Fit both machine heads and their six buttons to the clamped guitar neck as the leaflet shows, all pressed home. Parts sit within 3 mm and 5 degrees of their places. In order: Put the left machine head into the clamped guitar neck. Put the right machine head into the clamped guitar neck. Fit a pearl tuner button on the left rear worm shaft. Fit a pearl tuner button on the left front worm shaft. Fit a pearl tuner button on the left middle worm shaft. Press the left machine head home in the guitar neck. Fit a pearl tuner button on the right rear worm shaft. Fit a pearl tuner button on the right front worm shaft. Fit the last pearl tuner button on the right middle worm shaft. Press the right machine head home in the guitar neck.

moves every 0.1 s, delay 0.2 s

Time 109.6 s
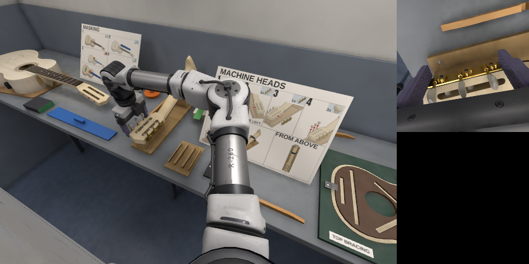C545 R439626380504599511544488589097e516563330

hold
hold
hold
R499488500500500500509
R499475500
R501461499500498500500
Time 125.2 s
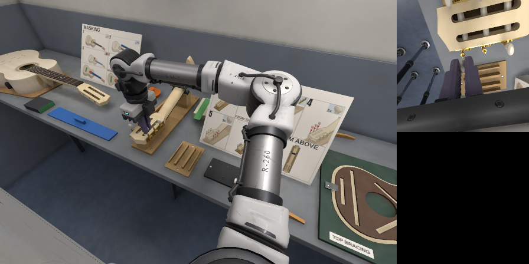C545 R455613361502600501544498590008e536556323

R500502500500500500500
hold
hold
R501502500
R501505499500500501500
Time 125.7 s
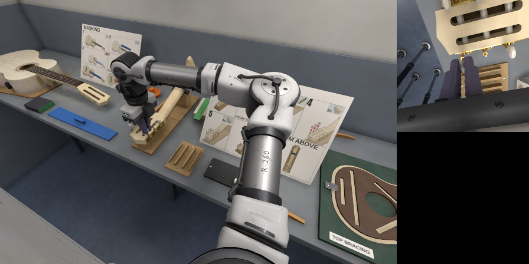C545 R454615361502600501544498590008e536557323

R501506499
R500506500
R500507501
R500508500
R500508500
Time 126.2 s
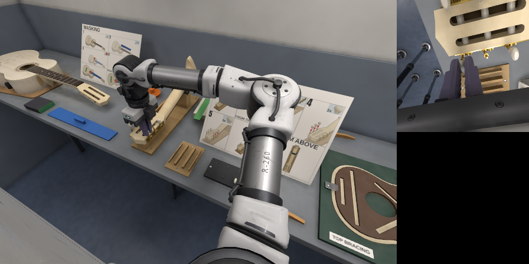C545 R455617361501600501544498590008e537558323

R500507500
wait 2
R500503500
R500499500
R500497500
R500496500
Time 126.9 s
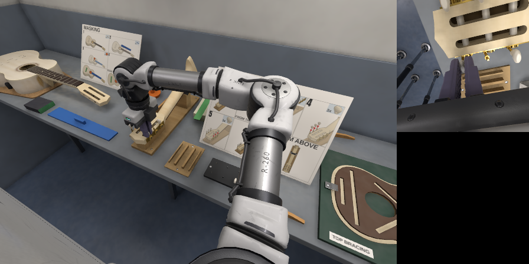C545 R455619361501600502544498590008e537559324

hold
R500497500
hold
hold
R500497500501500500512
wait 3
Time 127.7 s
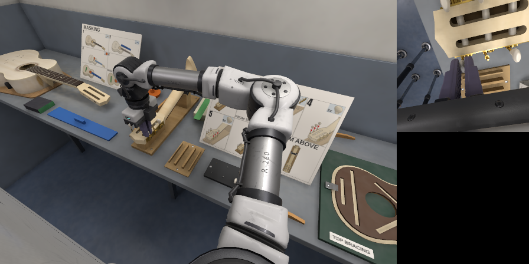C545 R455618361501600501544499590008e537558323

R503496499500499500505
R506486498500496500500
R518484492500489500500e519497491
R535491483499479500500e537503484
R551502476499471500500
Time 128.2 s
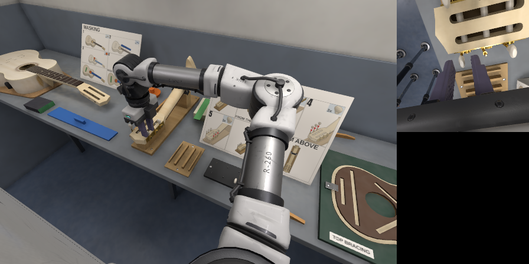C545 R456615361501600502542498591025e538557323

R558508473499466500500
R559513472500464500500
R559514472500464500500
R559514472499465500500
R560514472499465499500
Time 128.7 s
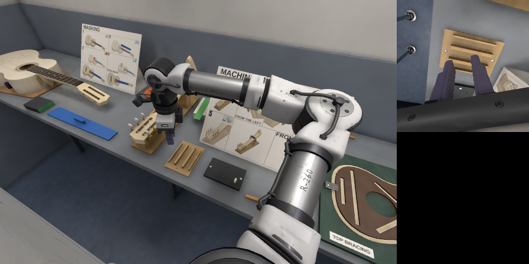C545 R480615349501600502494498600025e562560310

R560514472499464499500
R559514472499464500500
R557515473500466500500
R554516475500468500500
R544516479499474499500
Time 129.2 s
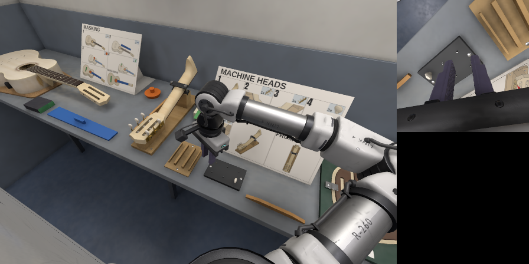C545 R508622336501600501440500580025e586570284

R530517485499482499500
R516515492500490499500
R506511497
R502506500
R500504501499500500500
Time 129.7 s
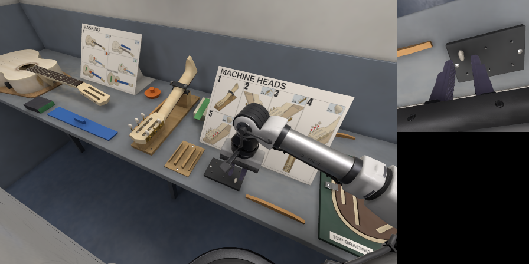C545 R530631325500600501411500545025e595578261

hold
R500501500
hold
hold
hold
R499507500500500500497
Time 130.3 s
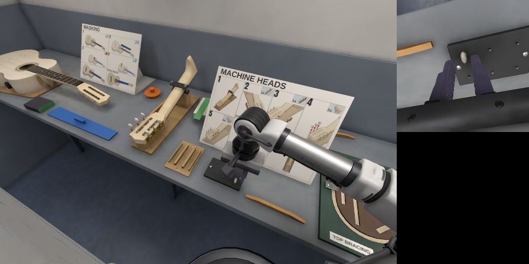C545 R531633325501600500410501545025e595579261

R499513500500500500493
R498516500
R499514500e500511500
R499509500
hold
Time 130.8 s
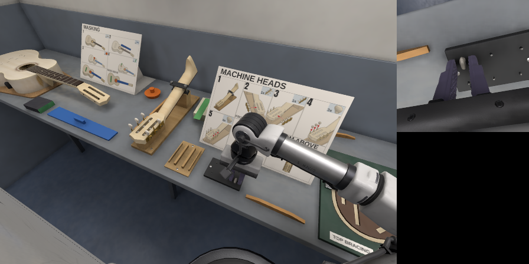C545 R530638325501600500410501544018e595581261

hold
R500500500500500500483
hold
R500500500
hold
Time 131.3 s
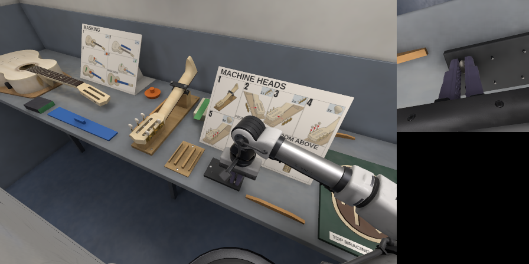C545 R530640325501600500410501544008e595583262

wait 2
R497489502500502500500
R491479505500506500500
R475473515501515500500
R461475524500524500500
R451478530500530500500
R447481532500534500500
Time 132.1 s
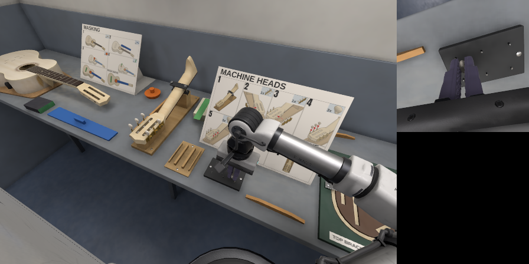C545 R526633327501600500415500553008e593579267

R444482533500535500500
R444482534500536501500
R444482534500536501500
R445482534500536500500
R444483534500535500500
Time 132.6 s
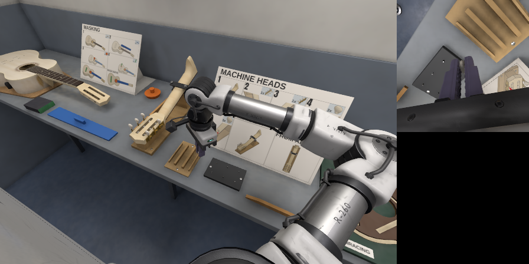C545 R498622344501600500459501591008e576569298

R445484534500535500500
R447485532501534500500e446490531
R451488530501532499500
R463497523501524500500
R476504516501516500500
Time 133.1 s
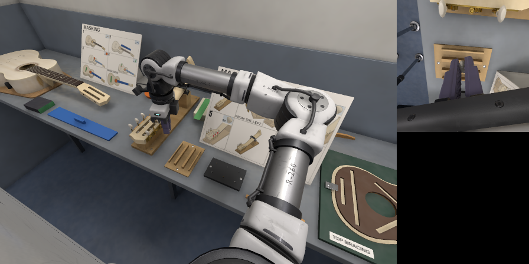C545 R470613361500600499521501598008e549561319

R489508508500508500500
R497507503500503500500
R501506501
R501504500
hold
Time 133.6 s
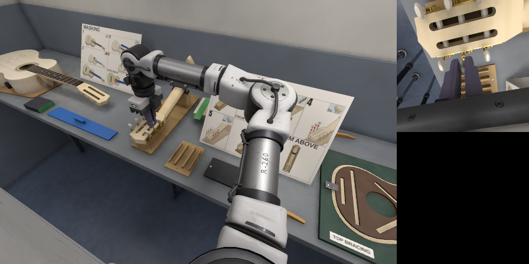C545 R458613369501600500545500589008e537561324

hold
hold
R500502500
R500504500501501501500
R500506500
R501506500
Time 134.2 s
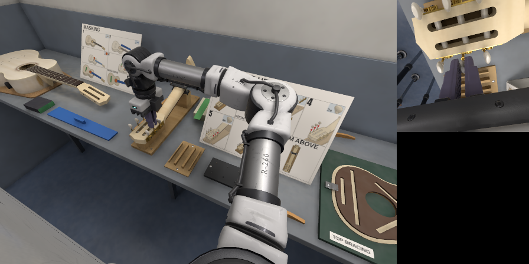C545 R458615369500600500545500589008e537561324

R500507500
R500508500
R500508500
R500508500
hold
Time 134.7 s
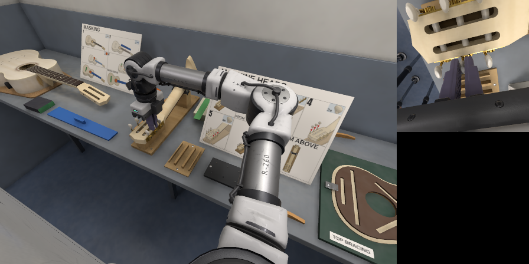C545 R458618369500600501546499589008e538563324

hold
R500504500
R500500500
R500498500
R500496500
hold
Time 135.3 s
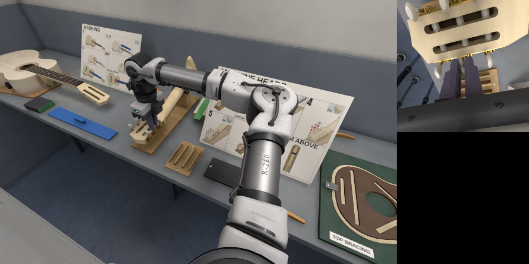C545 R458618369500600501546499589008e538563324

hold
R499496500500500500512
hold
hold
hold
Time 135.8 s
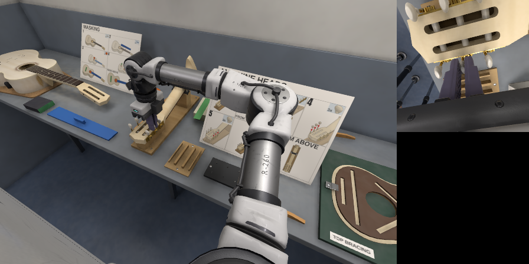C545 R458618369500600501546500589008e538563324

R500497500
hold
R505501498
R512500494
R516500492
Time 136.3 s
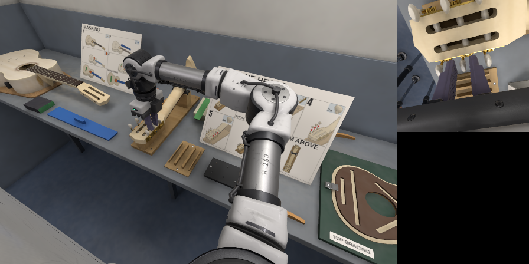C545 R458617369500600501546500589020e538562324

R515501493
R511505496501499499500
R507509498503499499500
R503512500503500498540
R502513501503500498540
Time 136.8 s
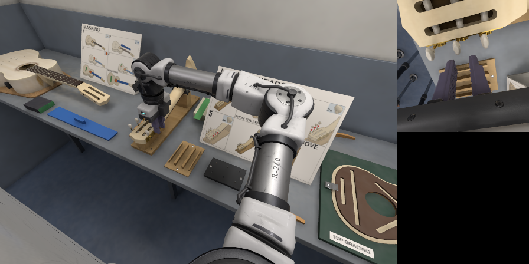C545 R465618366500600502545498589020e544562322

R501512502504500498540
R501511502504499499540
R500510502503499499540
R499508502502500499538
R498505501501500499540
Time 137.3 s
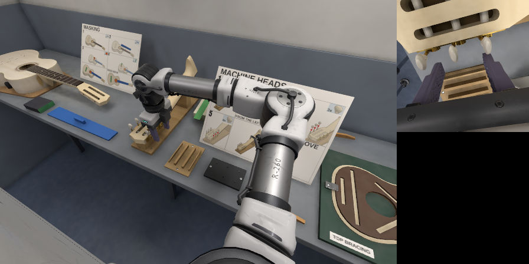C545 R466624367503600508545491589060e545563321

hold
hold
hold
R498501502
R493502504501500500500
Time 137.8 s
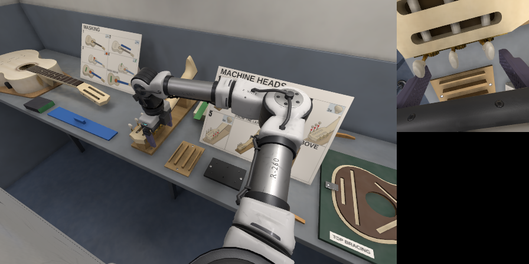C545 R465626367504599510544490589100e544564322

R489503506
R490502505
R493500504
R496499502
R498500501
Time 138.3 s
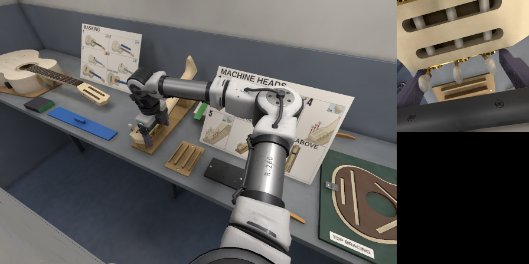C545 R462627369504599510544489589100e541564323

hold
R500500500500500500482
hold
hold
hold
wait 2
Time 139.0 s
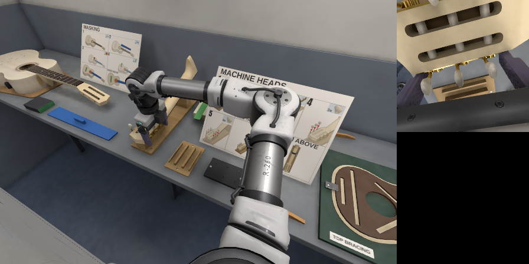C545 R461627370504599510544489589099e540564324

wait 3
R501500499
R502500498
R503500498
R504500498
hold
hold
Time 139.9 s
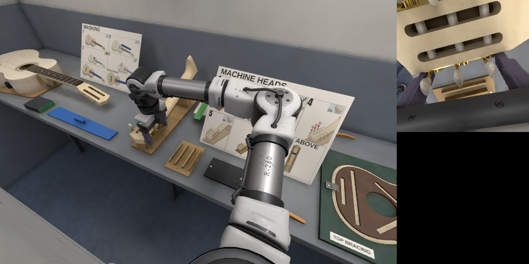C545 R461627369503599511544489589088e541564323

R501500499
R497500501500500499510
R497500501500500500509
R499500501500500500500
R500500500
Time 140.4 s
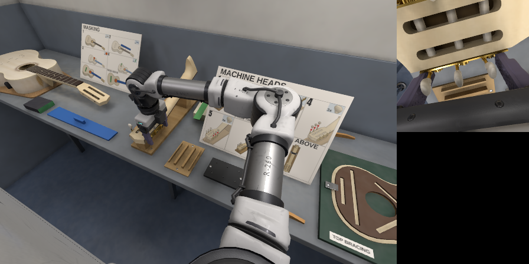C545 R461627369505599511544488589088e540564324

hold
R501500499
R503500498
hold
hold
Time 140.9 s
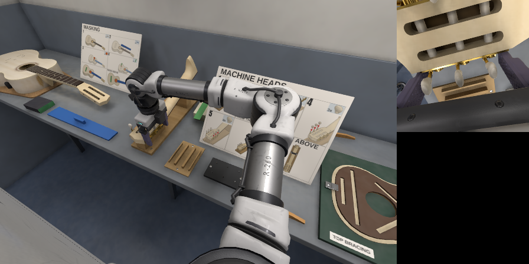C545 R461627369505599511544488589097e540564324

hold
R499500501
R498500501
R498501501
R498501501
hold
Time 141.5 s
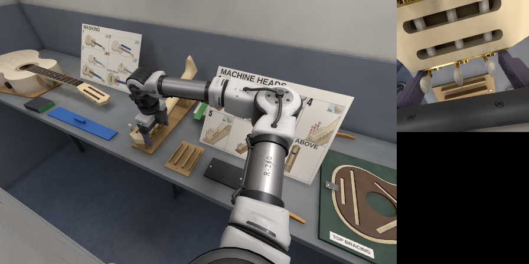C545 R462627369505599511544488589097e540564324

hold
R500499500500500500485
hold
R500500500
hold
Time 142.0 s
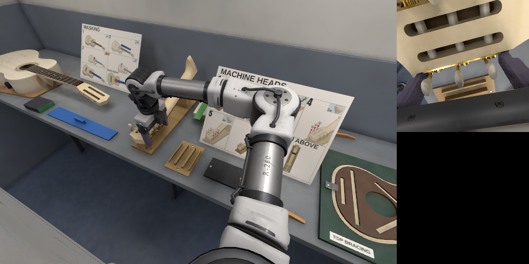C545 R461627369505599511544489589097e540564324

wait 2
R500500500500500500493
R501500499500500500504
R502500499
R502500498
R502500499
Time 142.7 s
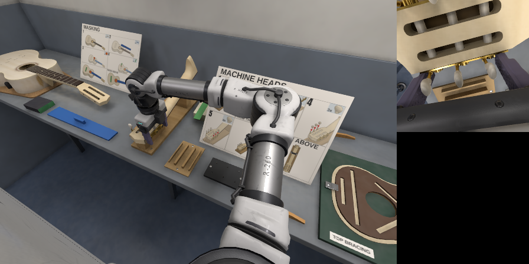C545 R461627369505599511545488589088e540564324

R502500499
hold
hold
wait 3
R497500501
R494500503499500500510
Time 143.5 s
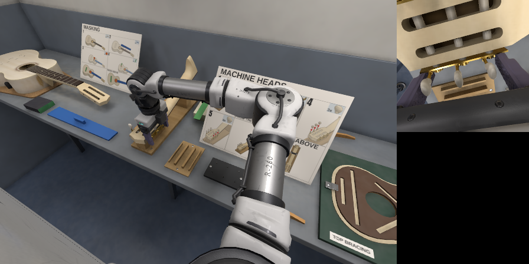C545 R462627369505599511544488589088e541564323

R493500503499500500509
R495501502
R494501503
R493500503
R491500504
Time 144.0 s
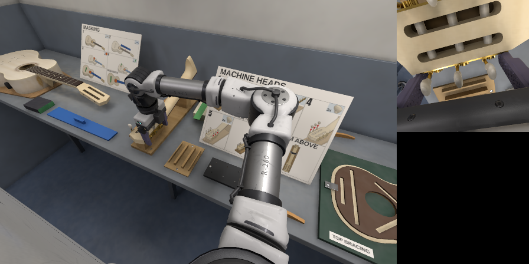C545 R461627370505599509545489589097e539564324

R491501504
R490501504
R491501504
R494501502
R498501501502500502500
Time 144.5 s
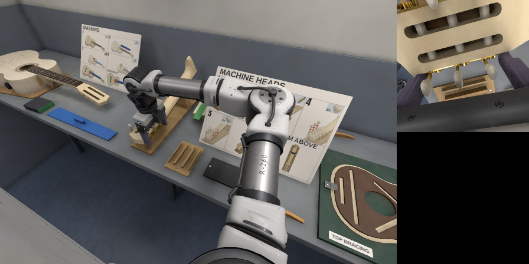C545 R460627370506599509544489589097e537564325

R501501499
R503501498
R503500498
R503500498
hold
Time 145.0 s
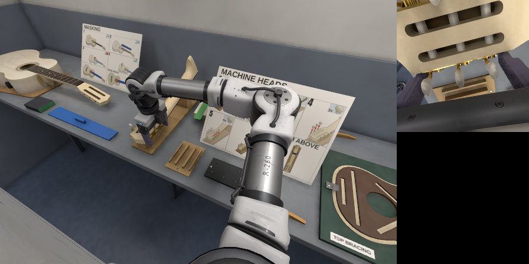C545 R461627369505599510544489589097e540564324

R501500500
hold
hold
R503489499500500500505
R507477497500500500511
R512467494
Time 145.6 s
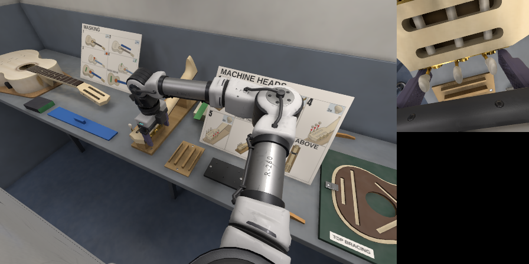C545 R462627369505599511544488589097e541564323

R518464491500500500513
R529466487
R538471482
R543476479
R543480479e538494471
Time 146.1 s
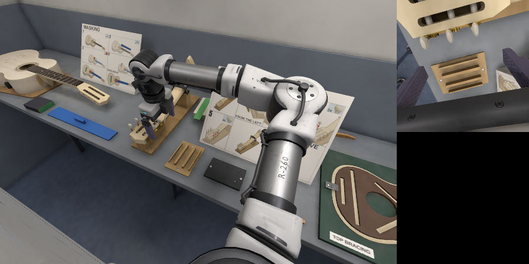C545 R470612365505599511544488589110e548556318

R537485482
R527490487
R514495493
hold
R500500500
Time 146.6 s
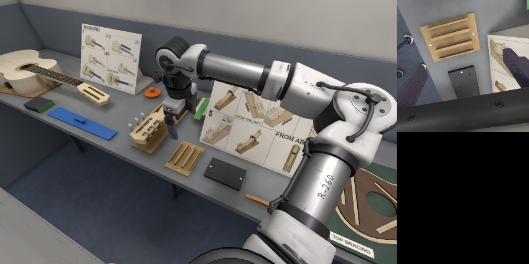C545 R489602355505599511544488589110e565552304

R500500501500500500500
R500500500
hold
hold
hold
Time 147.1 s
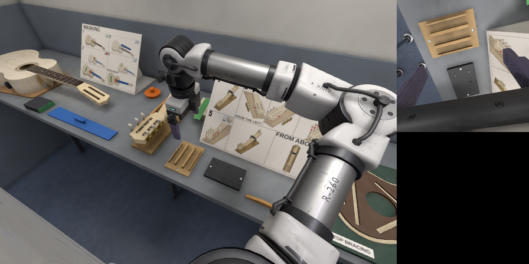C545 R490602355505599510544489589110e566552304

hold
hold
hold
hold
hold
